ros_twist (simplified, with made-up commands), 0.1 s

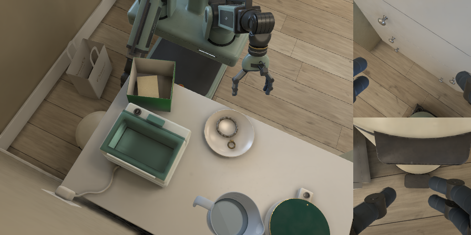R 516 -160 319, 41 -3 -91, -11 -99 -2, 36, tips 0 -27 146, 12 26 147, -12 26 147. L 410 395 896, 42 27 -87, 53 -85 0, 99, tips 0 59 146, 12 -58 147, -12 -58 146. Camera 951 328 1797, -34 -13 -93, -43 90 3

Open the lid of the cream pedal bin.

right_twist: {linear: {x: 0.046, y: -0.011, z: 0.025}, angular: {x: -0.01, y: -0.17, z: -0.02}}
right_gripper: {position: 0.035}
right_thumb: {thumb_x: 0.000, thumb_y: 0.000, thumb_z: 0.000}
right_index: {index_x: 0.000, index_y: 0.000, index_z: 0.000}
right_middle: {middle_x: 0.000, middle_y: 0.000, middle_z: 0.000}
left_twist: {linear: {x: 0.000, y: 0.000, z: 0.000}, angular: {x: 0.00, y: 0.00, z: 0.00}}
left_gripper: {position: 0.100}
left_thumb: {thumb_x: 0.000, thumb_y: 0.000, thumb_z: 0.000}
left_index: {index_x: 0.000, index_y: 0.000, index_z: 0.000}
left_middle: {middle_x: 0.000, middle_y: 0.000, middle_z: 0.000}
